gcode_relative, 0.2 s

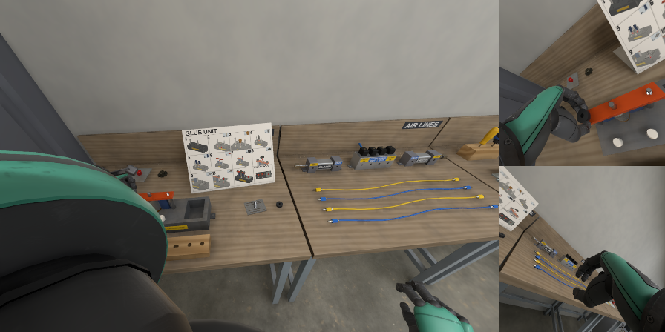R 364 -168 184, 70 11 -71, 65 31 69, 19, tips 15 30 124, 24 64 125, 6 64 125, -10 40 66, -22 39 59. L 190 662 161, -2 -1 -100, -65 -76 1, 21, tips 16 -30 123, 24 -66 125, 6 -67 125, -10 -40 63, -21 -39 57. Base. Head 34 40. Camera 72 49 669, 63 43 -64, 56 -83 0

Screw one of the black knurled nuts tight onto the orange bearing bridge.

T1 G91 G1 X0.0 Y0.0 Z0.0 A0.0 B0.0 C0.0 S19.8
T2 G91 G1 X0.3 Y-0.7 Z-0.5 A-0.3 B0.1 C-22.7 S6.3
T2 M100 (thumb) 0.1 -0.9 -0.1
T2 M100 (index) 0.0 1.1 -0.5
T2 M100 (middle) -1.0 2.8 -1.4
T2 M100 (ring) 0.0 0.0 -1.0
